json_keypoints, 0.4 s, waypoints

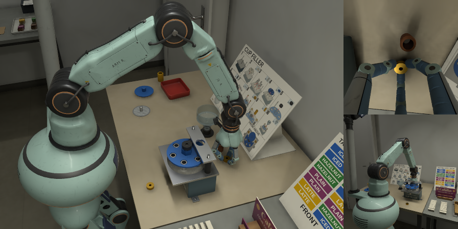R 492 -106 816, 0 0 -100, 94 -34 0, 21, tips 0 -18 146, 16 9 146, -17 10 146. Base. Camera 51 -893 1727, 22 75 -62, 96 -29 -2
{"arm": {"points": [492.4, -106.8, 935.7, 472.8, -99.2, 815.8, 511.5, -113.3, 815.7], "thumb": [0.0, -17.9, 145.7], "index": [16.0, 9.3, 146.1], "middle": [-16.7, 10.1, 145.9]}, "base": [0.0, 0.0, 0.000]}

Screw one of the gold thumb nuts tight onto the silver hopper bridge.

{"arm": {"points": [463.5, -99.6, 1076.7, 448.5, -99.9, 956.8, 476.1, -97.5, 956.6], "thumb": [0.0, -4.1, 138.5], "index": [-2.1, -1.2, 135.6], "middle": [1.3, -0.4, 135.6]}, "base": [0.1, 0.0, 0.000]}
